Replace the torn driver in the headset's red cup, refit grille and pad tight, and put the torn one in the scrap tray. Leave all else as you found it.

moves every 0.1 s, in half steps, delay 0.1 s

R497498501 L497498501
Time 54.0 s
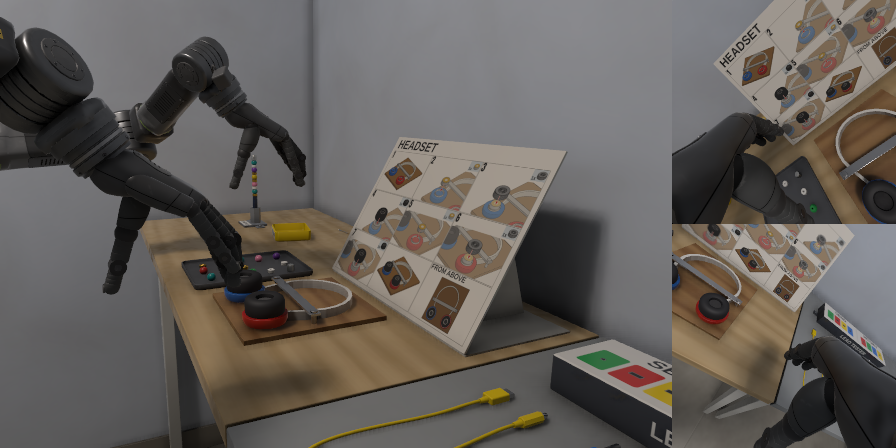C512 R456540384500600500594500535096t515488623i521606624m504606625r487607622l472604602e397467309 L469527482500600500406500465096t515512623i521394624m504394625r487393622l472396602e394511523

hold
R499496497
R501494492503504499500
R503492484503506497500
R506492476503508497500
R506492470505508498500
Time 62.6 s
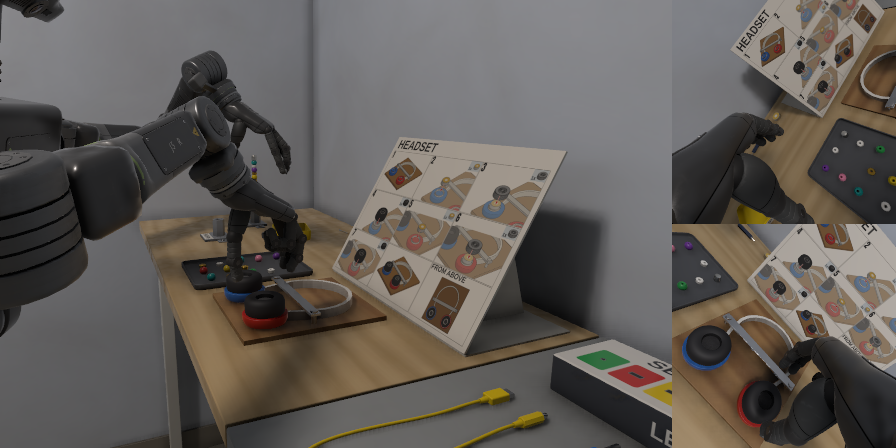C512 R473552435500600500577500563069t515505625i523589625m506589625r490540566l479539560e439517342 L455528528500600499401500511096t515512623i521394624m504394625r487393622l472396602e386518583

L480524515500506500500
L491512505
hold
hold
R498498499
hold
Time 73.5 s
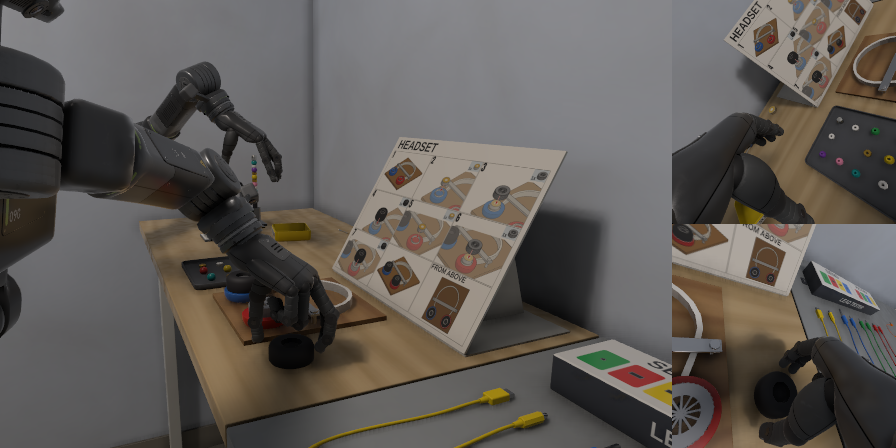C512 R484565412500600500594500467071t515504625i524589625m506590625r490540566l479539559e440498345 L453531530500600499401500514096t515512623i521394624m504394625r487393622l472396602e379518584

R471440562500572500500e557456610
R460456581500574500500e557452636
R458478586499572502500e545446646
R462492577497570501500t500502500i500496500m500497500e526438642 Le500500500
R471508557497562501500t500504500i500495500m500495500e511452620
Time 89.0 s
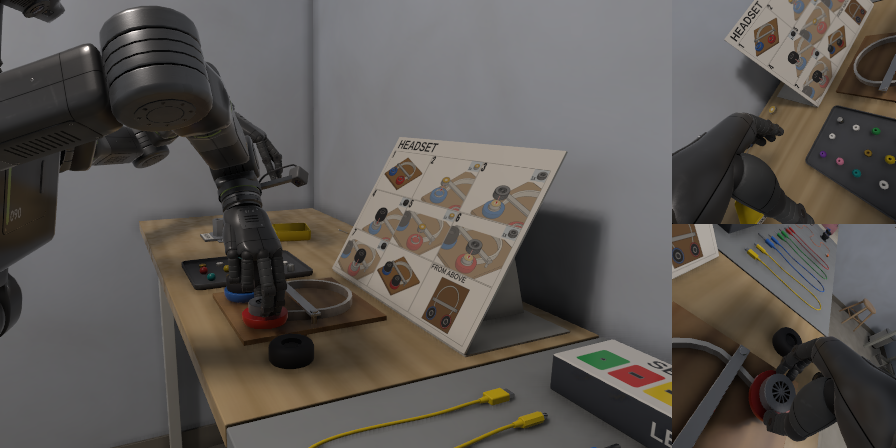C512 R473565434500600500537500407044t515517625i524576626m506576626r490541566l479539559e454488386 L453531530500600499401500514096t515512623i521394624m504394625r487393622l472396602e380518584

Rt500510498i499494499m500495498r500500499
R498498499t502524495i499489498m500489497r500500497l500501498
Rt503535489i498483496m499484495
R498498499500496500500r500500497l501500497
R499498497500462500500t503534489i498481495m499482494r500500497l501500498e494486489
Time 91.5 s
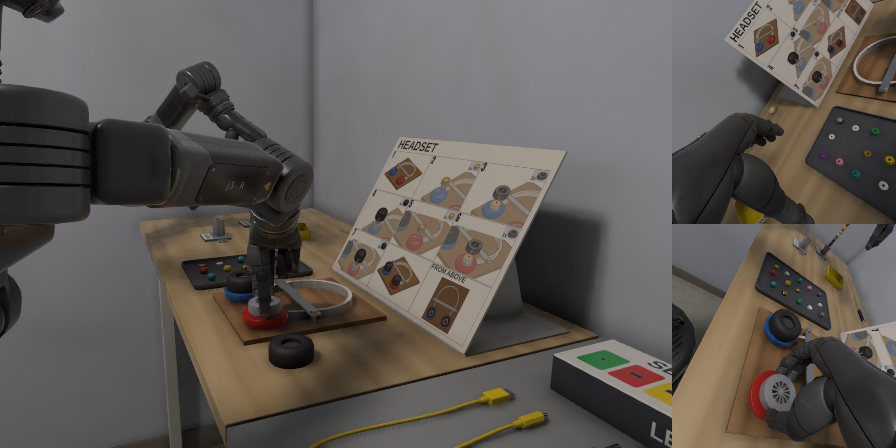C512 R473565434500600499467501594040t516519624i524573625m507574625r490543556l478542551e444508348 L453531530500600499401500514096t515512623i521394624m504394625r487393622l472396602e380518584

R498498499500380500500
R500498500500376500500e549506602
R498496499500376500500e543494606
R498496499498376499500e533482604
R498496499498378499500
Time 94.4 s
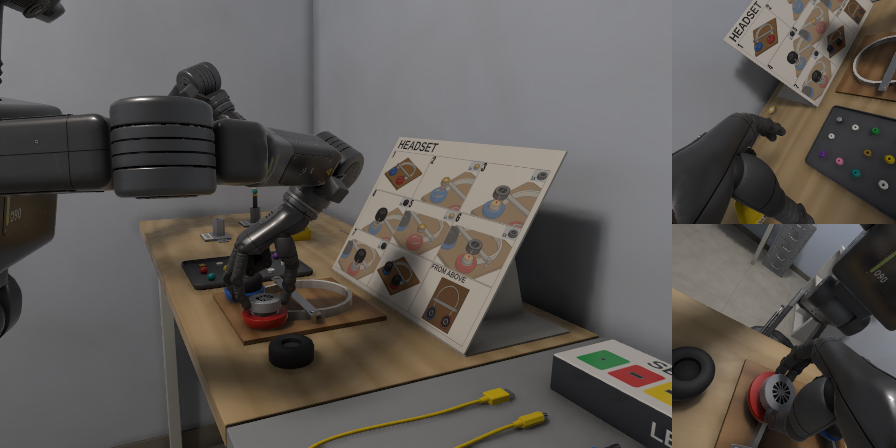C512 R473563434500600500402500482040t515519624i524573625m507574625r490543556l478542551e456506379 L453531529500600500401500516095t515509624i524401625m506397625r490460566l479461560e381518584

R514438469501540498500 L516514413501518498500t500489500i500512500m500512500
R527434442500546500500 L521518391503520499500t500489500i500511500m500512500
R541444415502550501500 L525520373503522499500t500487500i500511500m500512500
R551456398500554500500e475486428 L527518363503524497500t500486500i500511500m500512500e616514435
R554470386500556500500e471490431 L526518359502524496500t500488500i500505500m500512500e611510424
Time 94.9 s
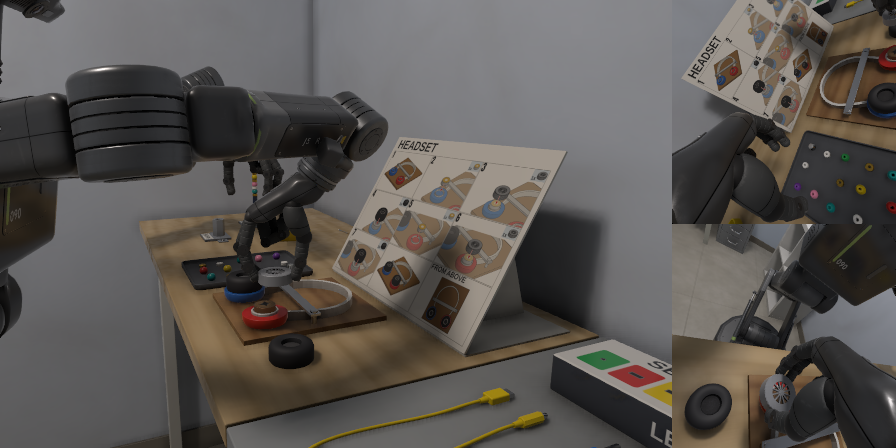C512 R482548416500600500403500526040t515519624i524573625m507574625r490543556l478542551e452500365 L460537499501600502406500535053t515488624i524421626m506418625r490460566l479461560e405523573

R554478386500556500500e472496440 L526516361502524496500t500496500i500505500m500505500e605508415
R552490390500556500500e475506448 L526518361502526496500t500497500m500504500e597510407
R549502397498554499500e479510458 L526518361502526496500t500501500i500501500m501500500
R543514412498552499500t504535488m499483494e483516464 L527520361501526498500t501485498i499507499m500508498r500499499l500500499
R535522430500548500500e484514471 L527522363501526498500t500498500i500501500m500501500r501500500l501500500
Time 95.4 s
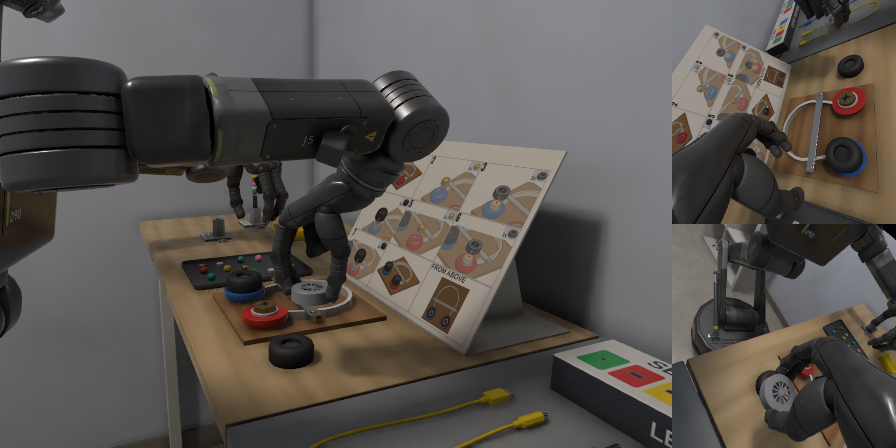C512 R494548393500600500422500563040t515519624i524573625m507574625r490543556l478542551e445501352 L466541468503600503415501552043t515482624i524425625m506424625r490460566l479461560e428524550

R523530453500544500500 L525532367502526496500t500488498i500506499m500506499r500500499l500500499
R514528473498536499500 L525536373500524496500t499505501i501497500m500497501r500500501l500500501
R504518491498522499500 L521546391500522496500
L516552413499522497500
R497496503501500498500 L511554446499518497500
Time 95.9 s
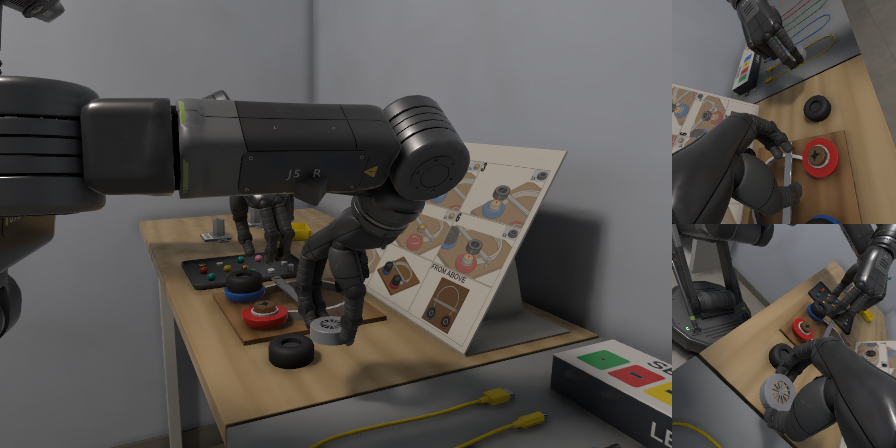C512 R498554386499600500441500581040t516519624i524574626m506574625r490543556l478542551e443504347 L472553437506600504429501570041t515481625i524425625m506425625r490460566l478461560e438528527

R497496503 L506550472499516497500l500500499
L501530492
hold
Rt502534489 Ll501500500
L497498501
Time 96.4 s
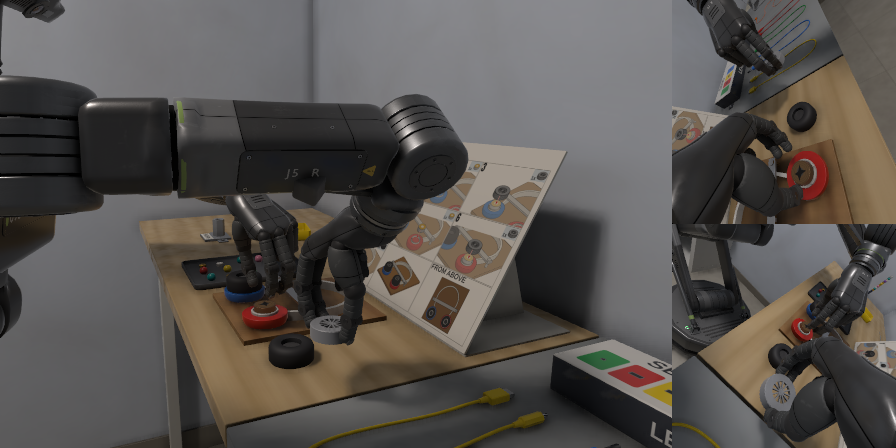C512 R498554386500600500441500580040t516519624i524574626m506574625r490543556l478542551e442504347 L473558434507600504432502573042t515481625i524425625m506425625r490460566l479461560e438532525

hold
hold
R497498503
R495496507 L498498504
L498498506
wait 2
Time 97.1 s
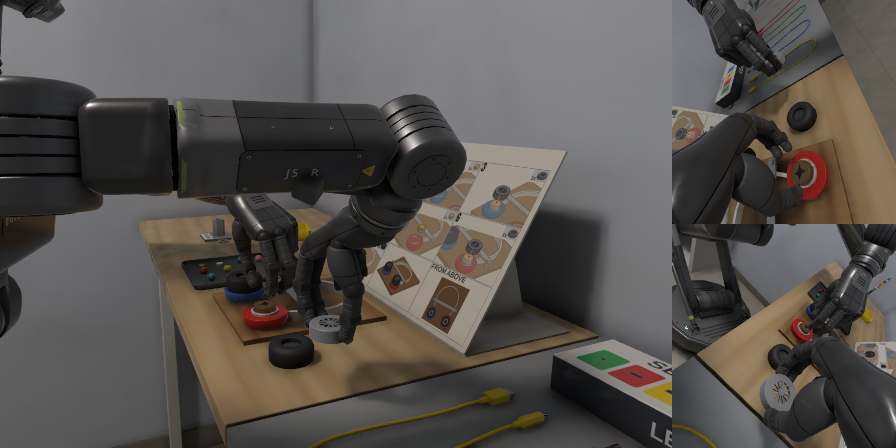C512 R497554387500600500441500580040t516519624i524574626m506574625r490543556l478542551e442504347 L473558434507600503432502573042t515481625i524425625m506425625r490460566l479461560e438533525

hold
L500516500
L500534500
L499542502
L499534502
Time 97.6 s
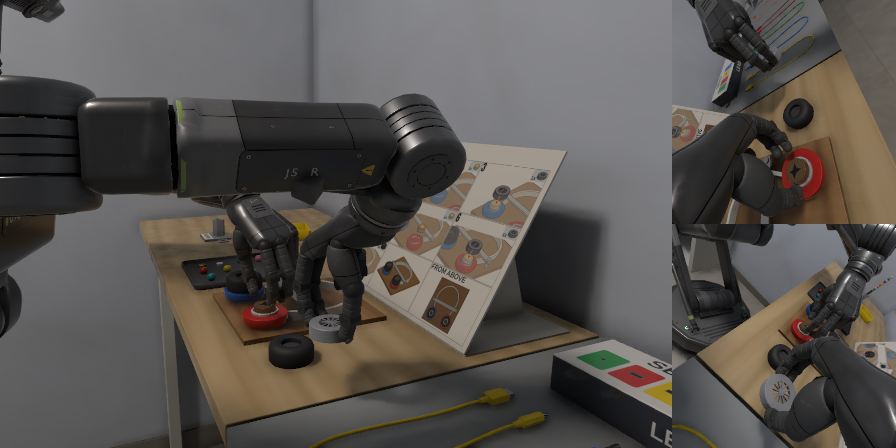C512 R497554386500600500441500580040t516519624i524574626m506574625r490543556l478542551e442504347 L473565434507600504432502573042t515481625i524425625m506425625r490460566l479461560e437536525

L497518501
hold
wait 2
L497498501i500500501
L497496501i500502501m500503500
L497494501i500505500m500505500
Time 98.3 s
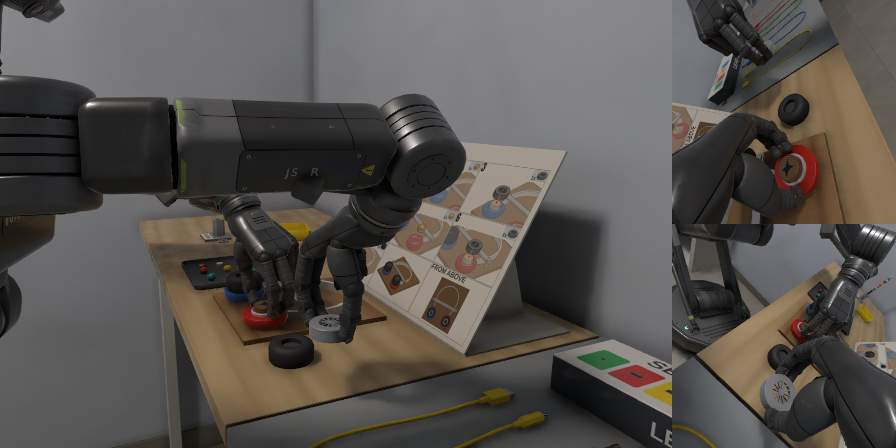C512 R497554387500600500441500580040t516519624i524574626m506574625r490543556l478542551e442504347 L473566434507600503432503573042t515482625i524425626m506425625r490460566l479461560e436537526

L497496501i500506500
Li500507500m500505500
Li500506500m500505500
Li500501500m500505500
Lm500505500
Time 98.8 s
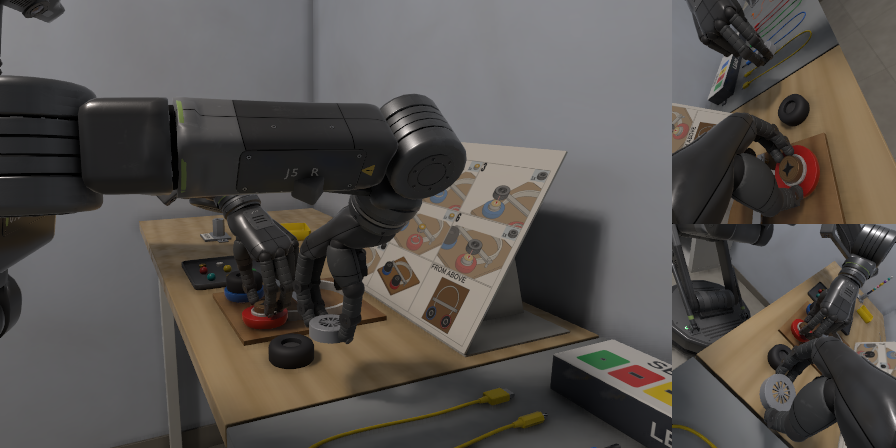C512 R497554386500600500441500580040t516519624i524574626m506574625r490543556l478542551e442504347 L473565434507600503432502573035t515482625i524431626m506432626r490460566l479461560e436537525

Lt501492499i499506499m500503499r500500499
Rt501534489 Lt501490498i499507498m500504498r500500497l500500498
Lt501490498i499507498l500500497
Lt500491498i499508498m500507497r500500497
Lt501491499r500500497l501500498
Lt501490498i499509498m500508497r500500497l501499498
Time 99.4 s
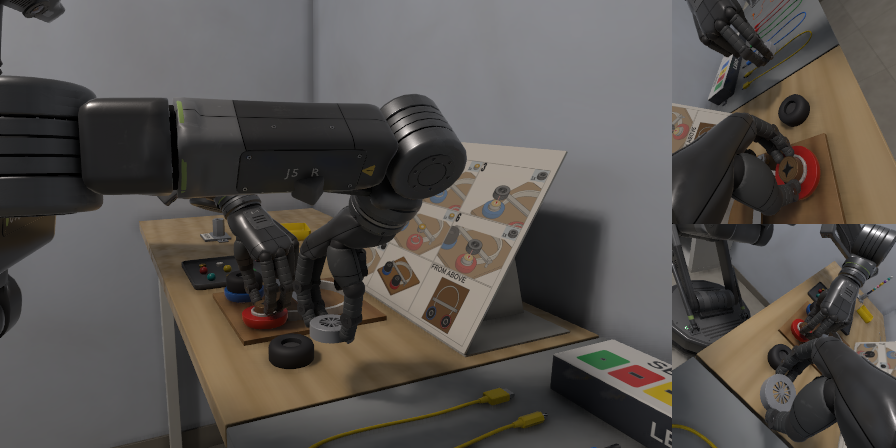C512 R497554386500600500441500580040t515519624i524574625m506574625r490543556l478542551e442504347 L473565434507600503432503573027t515475624i524434625m506433625r490460563l479461557e436537525

Lt501489498i499510498r500500497l501499498
Lm500509497l500500498
Lt502487497i498511497m500510497r500499498l500500498
Lt502486497r500499498l500500498
Lt502485496i498511496m500510496r500499498l500499498
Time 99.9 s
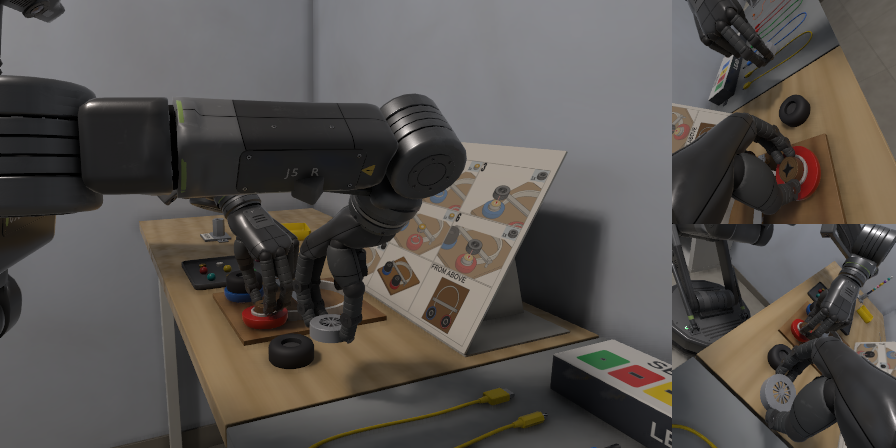C512 R497553386500600500441500580040t514519624i524574625m506574625r490543556l478542551e442504347 L473565434508600503432503573025t515475624i524435626m506434625r490459559l479460553e436537525

L496490505502498501500
L496474505502490501500i498511497r500499498l500499499e508480497
L497456523500484500500t502487497i498510498m500506498l500499499
L497450551500480500500t502489498i498507499m500504499
L497454588500478500500i499507498r499499499
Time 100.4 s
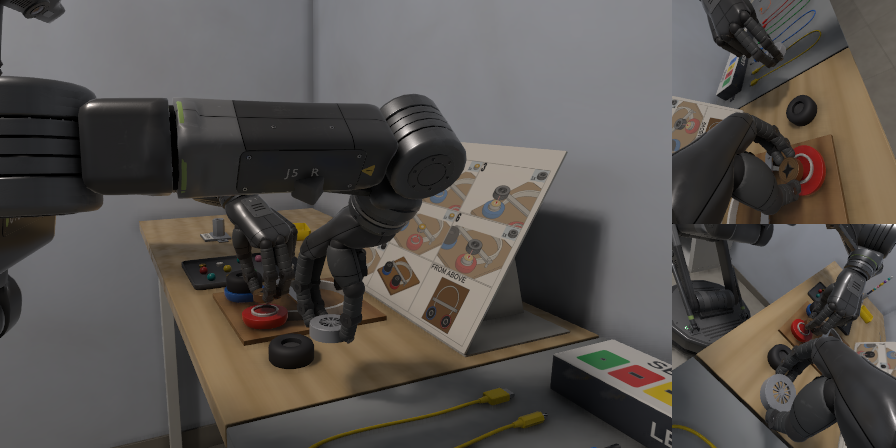C512 R497554386500600500441500580040t514519624i524574625m506574625r490543556l478542551e442504347 L473558441507600505425502566025t515476624i524435626m506435625r490458557l478458551e437533528

L495462616500476500500
L496470634500474500500
Rt504534489i498482495 L496476640500472500500t502487497i498508498r500499499e447488601
L496482640500472500500t502485496i498509497m499506498e440488598
L495484642500470500500t502483496i498510497e433488595
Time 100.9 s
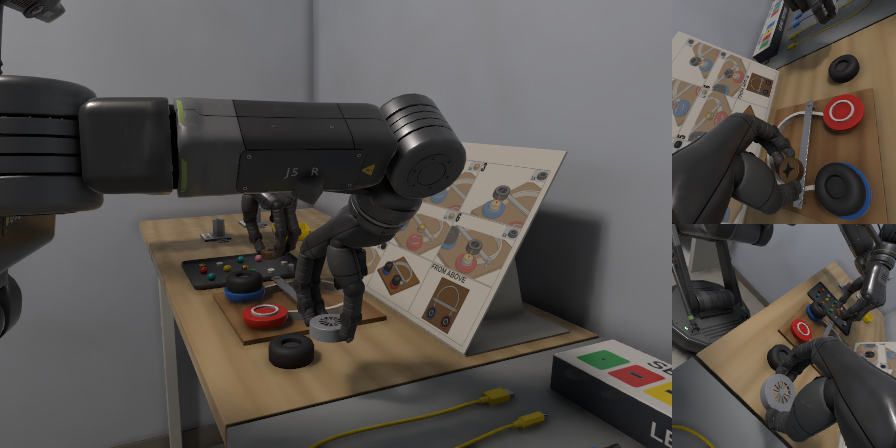C512 R497553387500600500441500580039t515519624i524574625m506574625r490543556l478542551e442504347 L472552470506600505413503549025t515476624i524436626m506435625r490457556l478458551e426530551

L495490642502470501500e427492588
L495490642502470501500t502489498i499508498m500503499e423490582
L496492640502470501500t502488497m500504499e417488575
L495494642500468500500t502489497m500503499e413488569
L495496642500468500500e410486561
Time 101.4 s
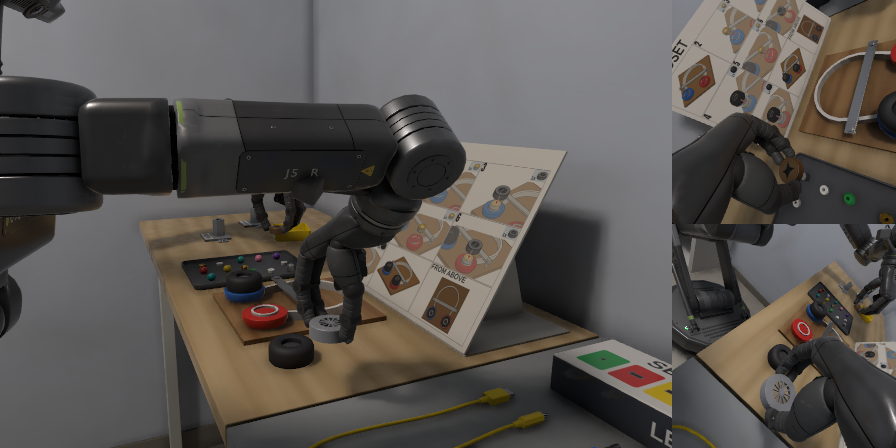C512 R497553387500600500441500580039t515519624i524574625m506574625r490543556l478542551e442504347 L472550505505600507403503525025t516476624i524436626m506435625r490457556l478458551e406527571

L495500642500468500500e411486553
L495500642500470500500
L495502642500470500500
L495504642502470501500
L496506640502470501500
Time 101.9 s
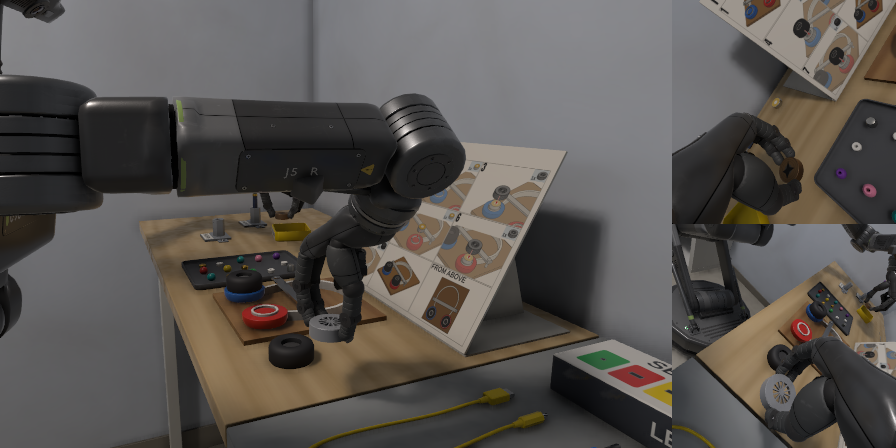C512 R497553387500600500441500580039t515519624i524574625m506574625r490543556l478542551e442504347 L471551540502600508400502498025t516476624i524436626m506435625r490457556l478458551e384524582

L496508635502472501500t501488497
L495512637500474500500t501489498
L495516627500476500500t501488498
L495520616501476498500t501486497i498510497m500505498
L498524591503478499500t502484496
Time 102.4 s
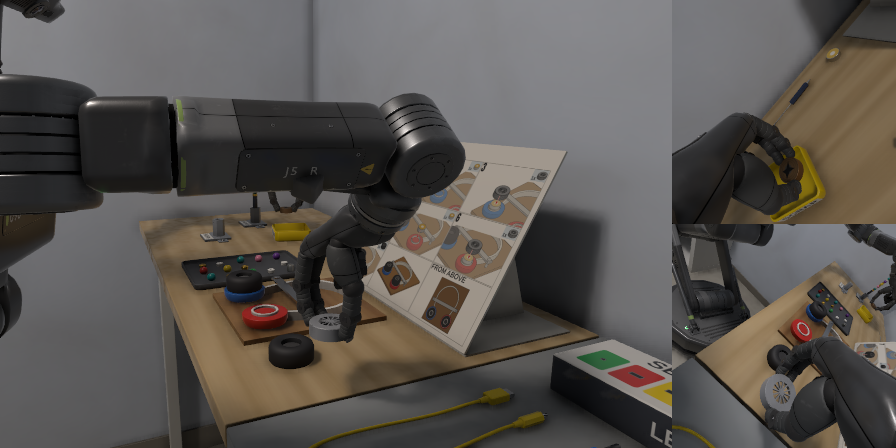C512 R497553387500600500441500580039t515519624i524574625m506574625r490543556l478542551e442504347 L470555572500600508403502476025t515476624i524436626m506435625r490457556l478458551e372521585

L498530565503480499500t502483496i498511497m500506498
L498526539500486500500t502485496i498510497m500505498
L497514516500492500500t502489497i499508497m500503499
hold
hold
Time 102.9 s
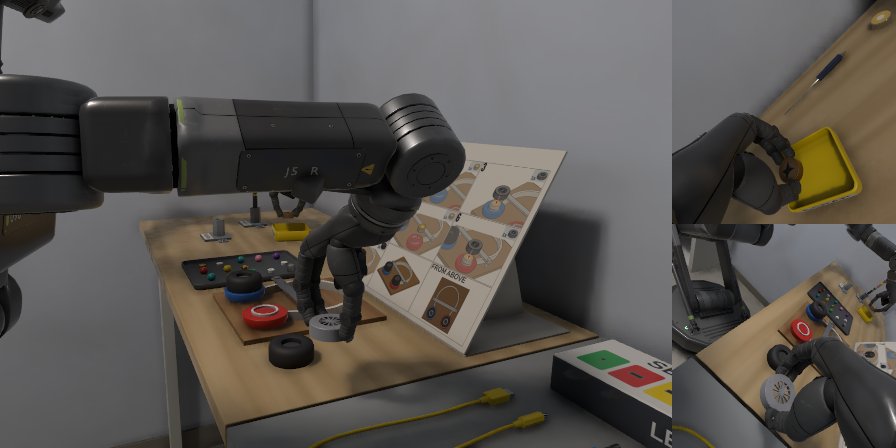C512 R497553387500600500441500580039t515519624i524574625m506574625r490543556l478542551e443504347 L470560582499600508406502466025t515476624i524436625m506435625r490457556l478458551e370521586

Li498508498
hold
hold
L500498496
hold
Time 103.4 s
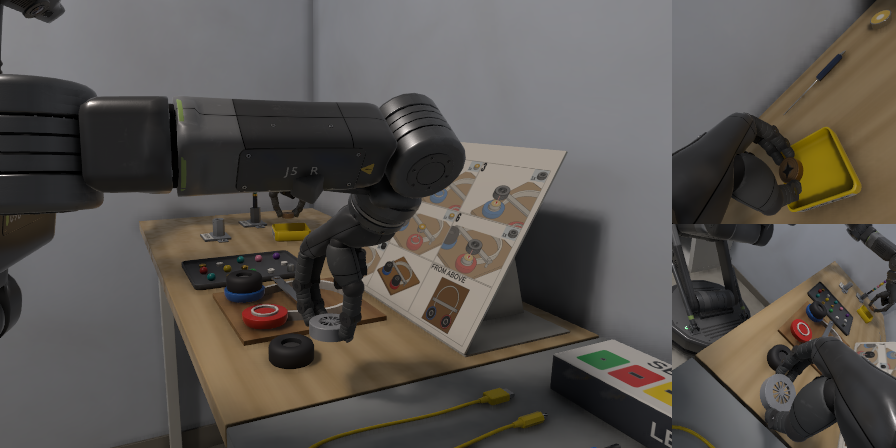C512 R497553387500600500441500580039t515519624i524574625m506574625r490543556l478542551e443504347 L470560582499600508406502466025t516476624i523435625m506435625r490457556l478458551e370521586

L500496496
hold
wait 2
L499522493
L501546487e503504499
L502556486
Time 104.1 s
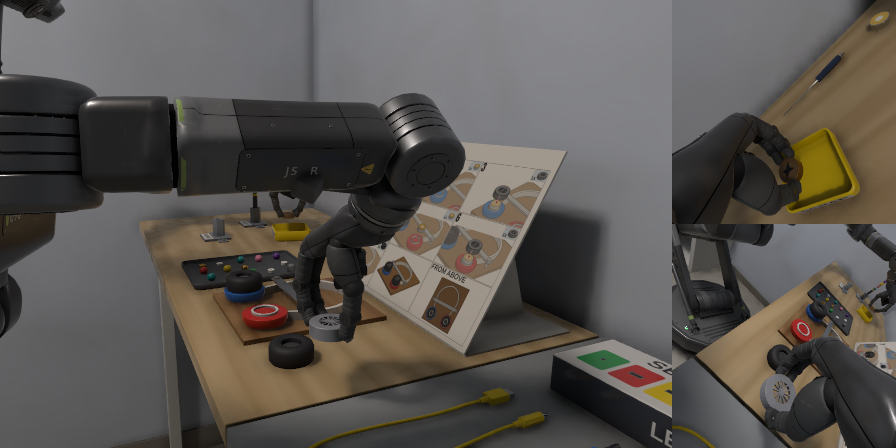C512 R497553387500600500441500580039t515519624i524574625m506574625r490543556l478542551e442504347 L470564580499600508406502466025t516476624i523435625m506435625r490457556l478458551e370522585

L504540491t500491498i499506498m500502499
L501524494t500497500i500502500m500501500
L499508497t500501500i500499500m500499500
R498498499 Lt500501500i500499500m500499500
Lt500502500i500498500m500498500
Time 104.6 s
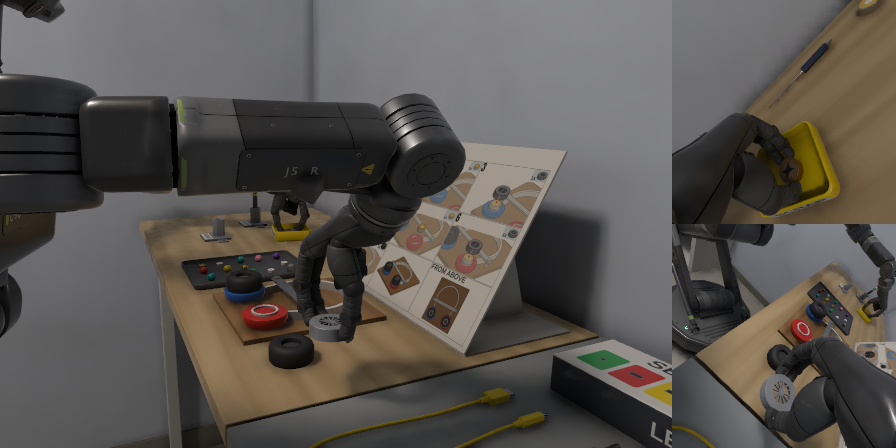C512 R497553387500600500441500580039t515519624i524574625m506574625r490543556l478542551e442504347 L471570579499600508406502466028t515477624i524434626m506434625r490457556l478458551e371523585

Lt500502500i500498500m500497500
Lt501502500i500497500
Lt500501500i500495500m500496500r500501502l500501501
Lt500499500r500503503l500500503
Lr500501505l500501503
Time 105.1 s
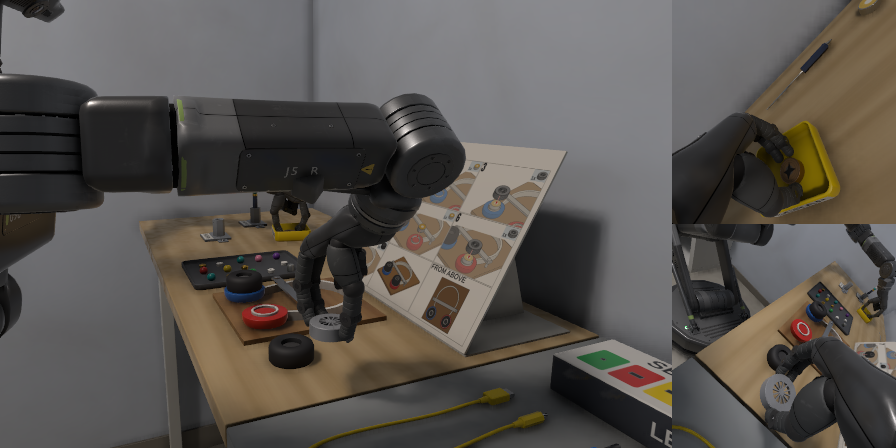C512 R497553387500600500441500580039t515519624i524574625m506574625r490543556l478542551e443504347 L471570579499600508406502466035t515479624i524429626m506430625r490458557l478459552e371523585

Lm501499500r500501503l501503504
Lr500499505l501502505
Lr500501505l500500503
Lr500501505l500499503
Ll501500502
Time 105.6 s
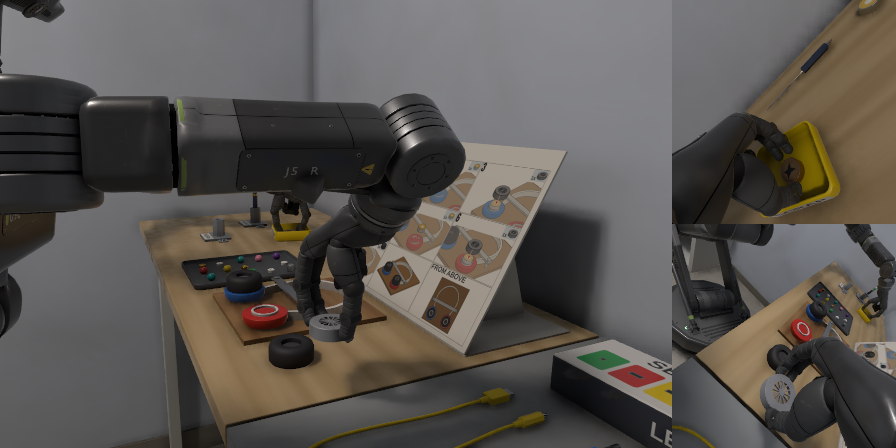C512 R497553387500600500441500580039t515519624i524574625m506574625r490543556l478542551e443504347 L471570579499600508406502466035t515478624i524428626m507429625r490460565l478460558e371523585

Ll501500501
L498486499498500499500
L498468499494500499500
L497448501489500500500
L497440501487500499500l500501501
